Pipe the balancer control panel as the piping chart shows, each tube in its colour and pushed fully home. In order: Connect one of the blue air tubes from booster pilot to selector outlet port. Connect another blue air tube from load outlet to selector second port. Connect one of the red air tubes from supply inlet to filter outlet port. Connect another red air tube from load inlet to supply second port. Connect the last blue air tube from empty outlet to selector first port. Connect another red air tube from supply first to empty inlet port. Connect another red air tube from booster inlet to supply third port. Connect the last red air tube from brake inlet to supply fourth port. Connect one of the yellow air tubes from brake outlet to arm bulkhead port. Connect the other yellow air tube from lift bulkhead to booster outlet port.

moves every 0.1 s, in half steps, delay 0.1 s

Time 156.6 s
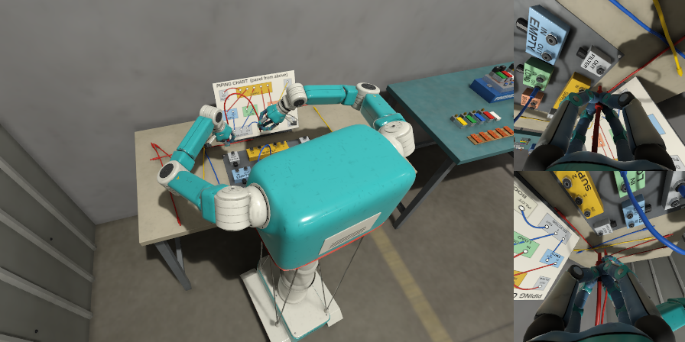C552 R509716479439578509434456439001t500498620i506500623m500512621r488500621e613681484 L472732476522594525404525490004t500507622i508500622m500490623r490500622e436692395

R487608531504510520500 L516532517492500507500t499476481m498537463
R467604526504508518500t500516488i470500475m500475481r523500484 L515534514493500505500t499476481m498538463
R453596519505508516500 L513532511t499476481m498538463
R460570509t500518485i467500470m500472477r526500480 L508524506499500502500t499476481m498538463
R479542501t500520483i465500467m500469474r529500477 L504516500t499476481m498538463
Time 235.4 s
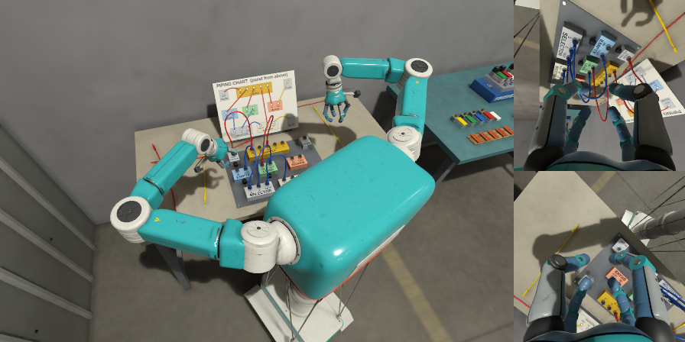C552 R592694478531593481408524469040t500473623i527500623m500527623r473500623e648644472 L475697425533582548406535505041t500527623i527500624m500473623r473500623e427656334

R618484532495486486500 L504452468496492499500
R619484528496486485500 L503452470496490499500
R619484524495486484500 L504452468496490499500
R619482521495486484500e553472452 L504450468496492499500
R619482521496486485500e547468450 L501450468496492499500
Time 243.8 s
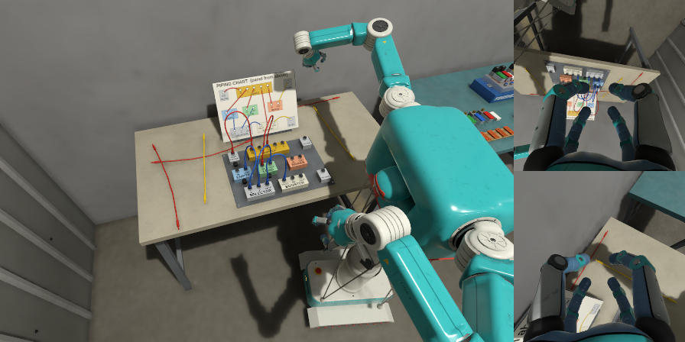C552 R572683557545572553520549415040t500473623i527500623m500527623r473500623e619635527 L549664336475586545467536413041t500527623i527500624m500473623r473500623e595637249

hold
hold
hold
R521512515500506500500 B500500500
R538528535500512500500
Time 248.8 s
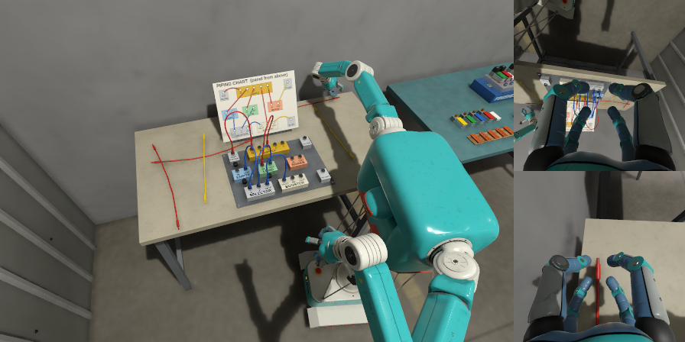C552 R619754599565573523475548416027t500479622i519500621m500519621r480500621e615682530 L549692335475586545468536413041t500527623i527500624m500473623r473500623e586680252

R504566504500498500500t500498501i504500502m500504502r496500502
R502546502r496500502
R502522500
R500510498m500506502r494500502
Rm500507502
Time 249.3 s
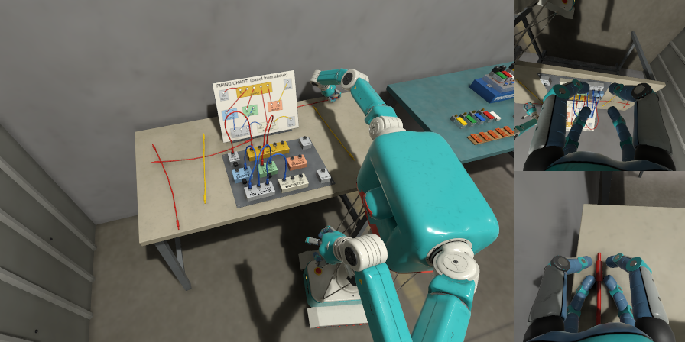C552 R619763600565572524476549416027t500477623i523500623m500518621r481500621e614690531 L549692335475586545468536413041t500527623i527500624m500473623r473500623e586680252

Rm500508503r492500503
Rm500509503r491500503
Rt500504501i495500500m500501503r499500503
R500514498t500504500m500500502r500500502
R500516498t500505500i494500500m500499502r501500502
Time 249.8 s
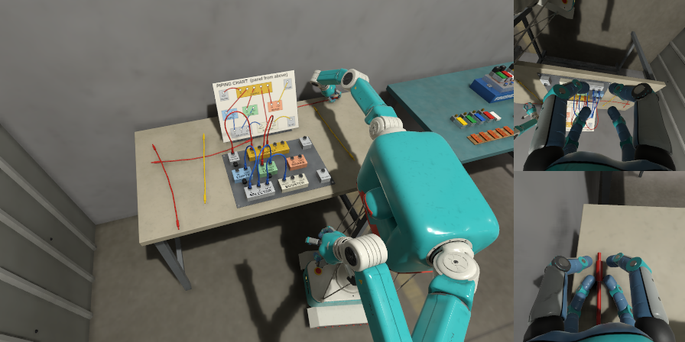C552 R619763600565573524476549416023t500480623i520500623m500517622r483500622e614691531 L549692335475586545468536413041t500527623i527500624m500473623r473500623e586680252

Rt500505500i494500500m500498502r502500502
Rt500505500i494500500m500504502r496500502
Rt500505500i494500500
Rt500505500i494500499
Rt500505500i494500500
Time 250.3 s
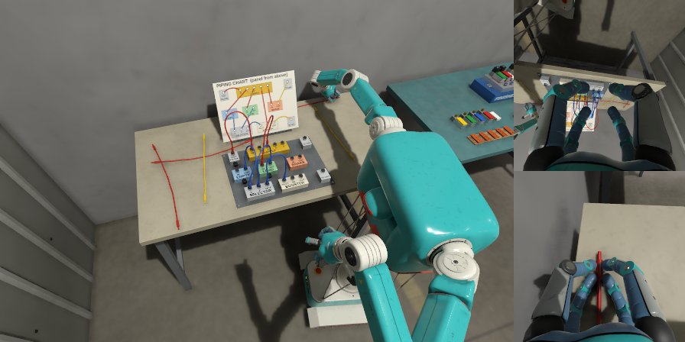C552 R619763600565573524476549416014t500487623i512500624m500514621r486500621e614691530 L549692335475586545468536413041t500527623i527500624m500473623r473500623e586680252

Rt500505500i494500500m500505502r495500502
Rt500505500i495500500
Rt500505500i494500499
Rt500505500i495500499
Rt500503498i494500497m500500501r500500501
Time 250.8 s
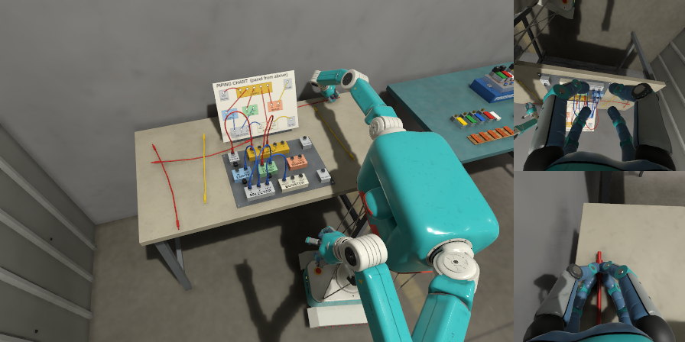C552 R619763600565573524476549416008t500493624i507500624m500514621r485500621e614691530 L549692335475586545468536413041t500527623i527500624m500473623r473500623e586680252

Rt500514490i478500485m500485492r516500492
Rt500523481i466500469m500472480r528500480
Rt500526477i463500461m500468473r532500473
Rt500524480i462500462r532500474
hold
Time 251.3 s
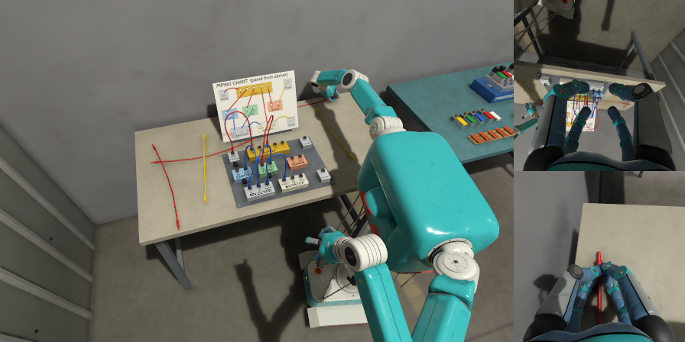C552 R619764600565572524476549416001t500497621i506500623m500512620r488500620e613691530 L549692335475586545468536413041t500527623i527500624m500473623r473500623e586680252

Rm500469474
hold
hold
hold
R502502498e508500503 L502488502e496496502
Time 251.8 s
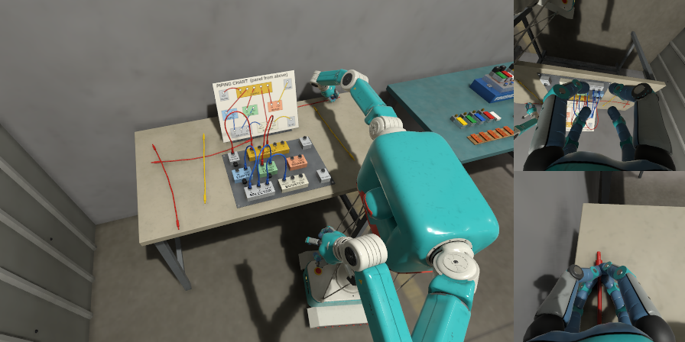C552 R619764600565572524476549416001t500497620i506500623m500512620r488500620e613691530 L549692335475586545468536413041t500527623i527500624m500473623r473500623e586680252

R502486498e514490503 L502472502e496486504
R502466500i463500462e514476503 L502458502e496472506
R502448500t500520484i466500467m500472478r529500478e510460501 L502450500e496462506
R500440498t500515489i471500476m500477485r523500485e512452501 L502442500e493456508
R500442500e510454501 L500442502e496456506
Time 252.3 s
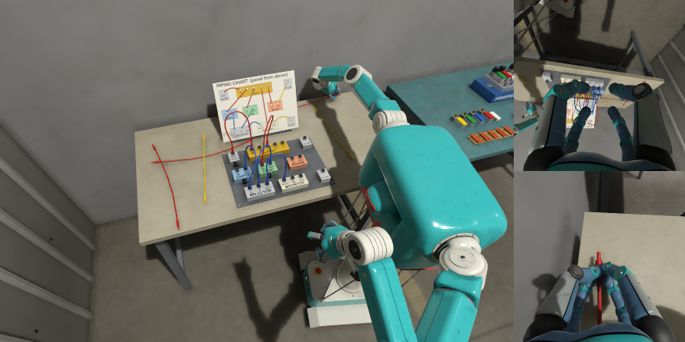C552 R619753600565573523476549416001t500497620i506500623m500512621r488500621e617683531 L549679336475586545468536413041t500527623i527500624m500473623r473500623e584672253

R502450500e508460501 L502450500e498460504
R502452500m500477484r523500484e506462500 L502454498e498460502
R500452500e506462500 L500454500e498460502
R500456500e506468500 L500458500e498464502
R502462500e506472500 L502460500e500466502
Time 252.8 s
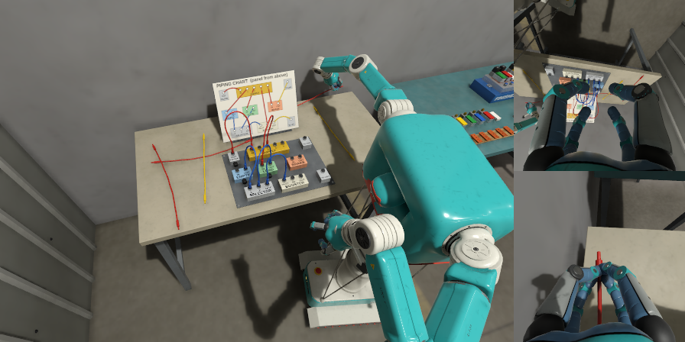C552 R619742600565573523476548416001t500497620i506500623m500512621r488500621e619672531 L549669335475586545468536413041t500527623i527500624m500473623r473500623e584661254

R502468500e504478498 L502468500e500470500
Re504492498
hold
hold
hold
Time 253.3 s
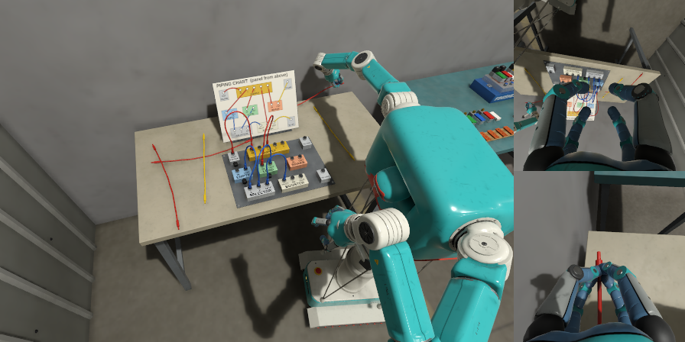C552 R619738600565573523476548416001t500497620i506500623m500512621r488500621e620670531 L549665336475586545468536413041t500527623i527500624m500473623r473500623e584657254

hold
R502496500
hold
Re490492501
hold
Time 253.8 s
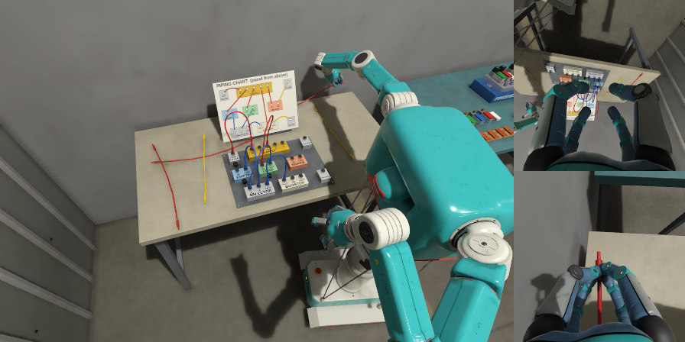C552 R619738600565573523476548416001t500497620i506500623m500512621r488500621e619669531 L549665336474586545468536413041t500527623i527500624m500473623r473500623e584657254

Re486488501
Re484484499
R500496500
Re488492499
Re484492499
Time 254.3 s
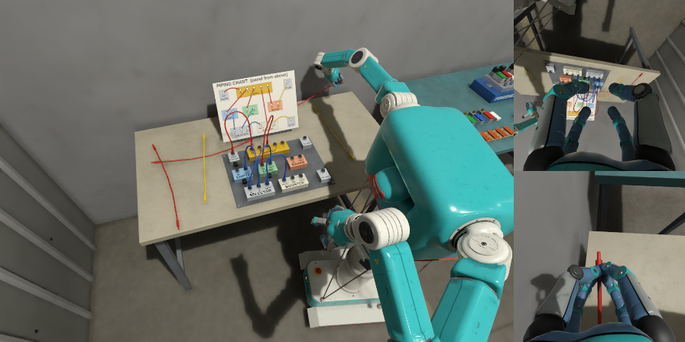C552 R619738600565573523476548416001t500497620i506500623m500512621r488500621e616666531 L549665336474586545468536413041t500527623i527500624m500473623r473500623e584657254

hold
Re486490497
hold
Re486494499
Re482492497
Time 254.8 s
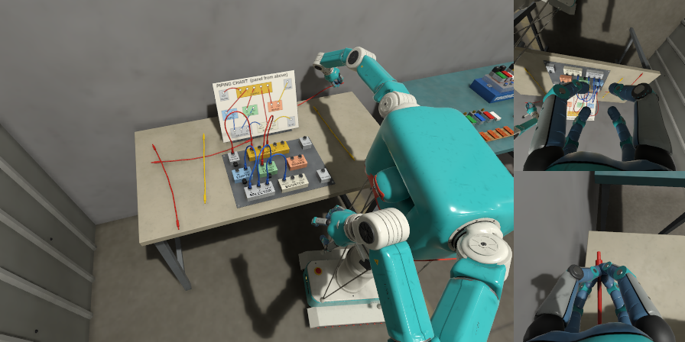C552 R619738600565573523476548416001t500497620i506500623m500512621r488500621e612664530 L549665335475586545468536413041t500527623i527500624m500473623r473500623e584658254

R500484500 L500498502
R500456500 L498502504
R502424500498498502500 L495506508
R502396500497494508500 L495510510
R502378500495490512500 L493512512
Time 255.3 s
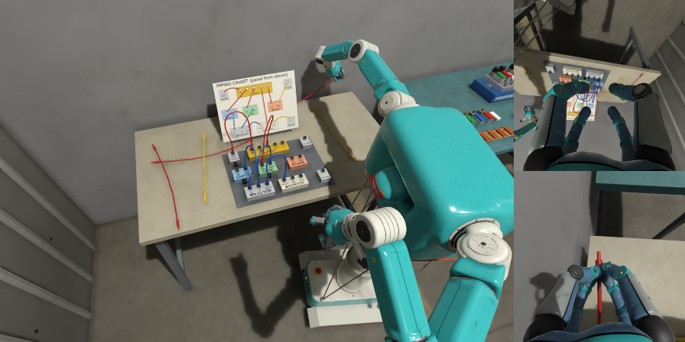C552 R619724600562574524476547415001t500497620i506500623m500512621r488500621e615651530 L548666337475586545468536413041t500527623i527500624m500473623r473500623e582658255

R504372500493488514500 L491514511
R504372500493488516500 L491514513502500500500
R502372500493488516500 L491514513
R502372500493488514500 L493514514
R502374502491488513500 L493512514502500502500
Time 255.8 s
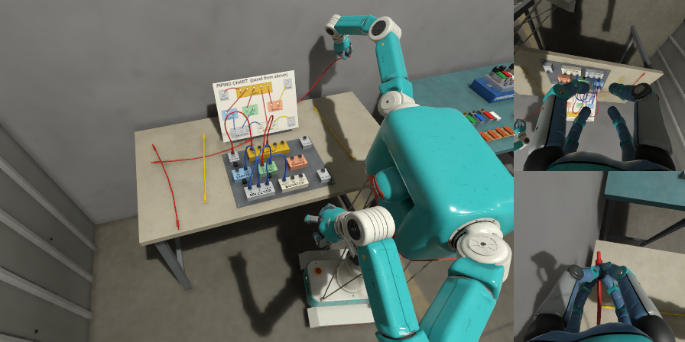C552 R619690600549583526481539410001t500497620i506500623m500512621r488500621e628630525 L545671341475585546468537413041t500527623i527500624m500473623r473500623e580661257

R502374502491488515500e527474488 L491512515
R502372500491488515500e519484491 L491514513
R501376490491486515500e509486493 L491514513
R490386469489484515500t500518486i468500471m500474480r526500480e509478487 L491514513
R478404444489484515500t500520484i465500467m500471477r529500477 L491512513
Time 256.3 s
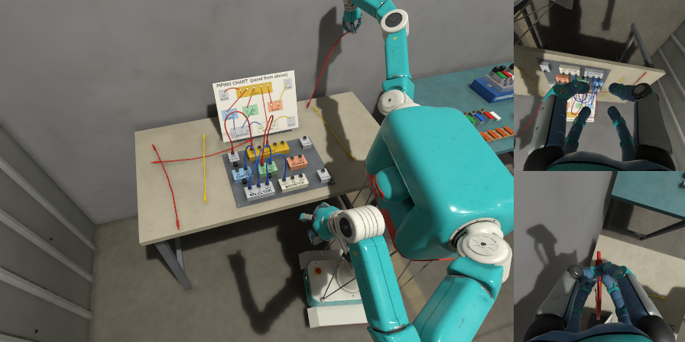C552 R618658597533591523488528405001t500497620i506500623m500512621r488500621e632624521 L542675345474585547467538413041t500527623i527500624m500473623r473500623e578664260

R466438415487486515500t500522481i463500462m500469473r532500473 L493512512502500502500
R457470395487486515500 L493514512
R452490388487486513500 L493514512
R448498386487488513500 L493516512
R446500388487488513500 L493516512
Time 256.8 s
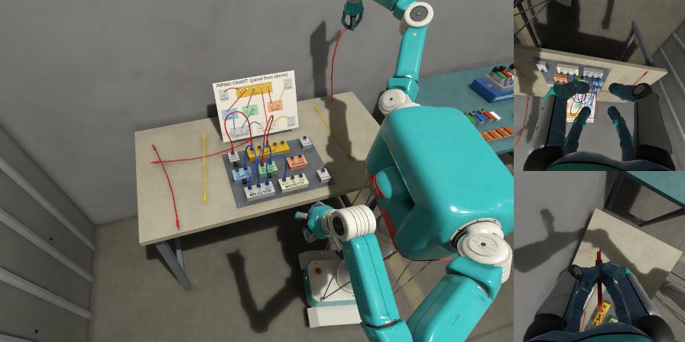C552 R606649570519597516498517401001t500497620i505500623m500512621r488500621e647615513 L540679348473584547467538414041t500527623i527500624m500473623r473500623e576667262

R441498390487488513500e527490482 L493516512502500500500
R437498393485486515500e511494491 L493516510
R429500399483486515500 L493516510
R420500406483486513500 L493516510
R416500410483486513500 L495518510
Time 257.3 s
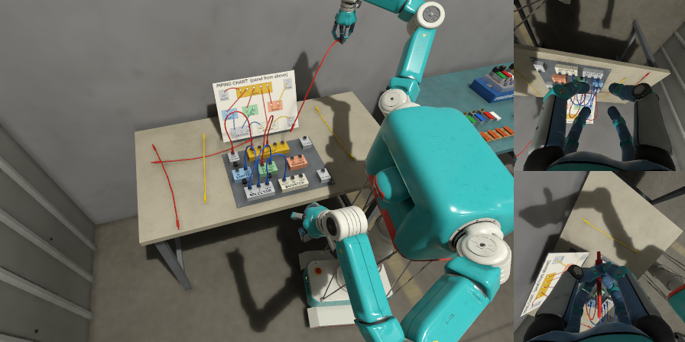C552 R588649542506600506510506401001t500497620i505500623m500512621r488500621e649614512 L538684351474584548467539414041t500527623i527500624m500473623r473500623e575670263

R418500408483486511500 L495518508
R425500403483488511500 L495518508
R435498397485488511500t500520484i465500467m500471477r529500477 L495518508
R445498390485488509500t500522481i463500462m500469473r532500473e467508514 L498520506502500502500
R456498385485488509500 L500520504
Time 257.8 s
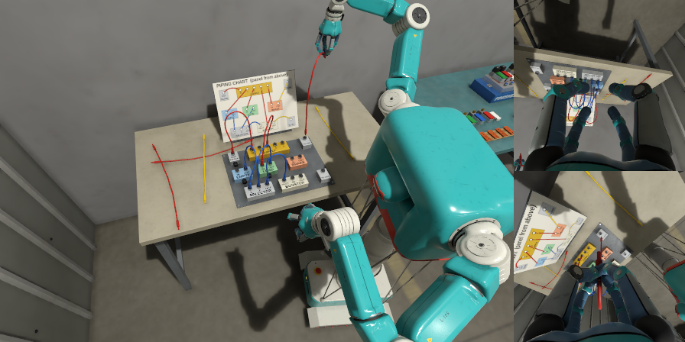C552 R568650515497600493522494403001t500497620i505500623m500512621r488500621e639618517 L536690353473583548467539414041t500527623i527500624m500473623r473500623e575673265

R464496383485490507500 L500520502
R470496382485490507500 L500518504
R476498384487490507500 L498520504
R482498384487490507500 L500520502
R486498387487490507500e377592534 L502518500
